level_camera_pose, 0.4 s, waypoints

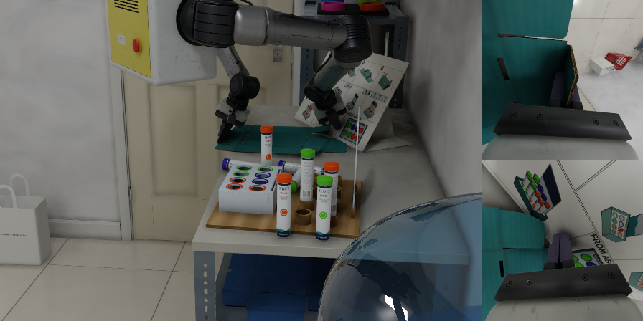R 305 615 2069, 41 80 45, 90 -43 -4, 0. L -59 647 2076, -39 91 11, -88 -41 23, 3. Base. Camera 1528, 0 34 94, 100 0 0
R576654767541580545590457496000 L485662769461591511412459523003 B500500500

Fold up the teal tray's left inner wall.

R576652779544579543588452498005 L489662785448582522424443531000
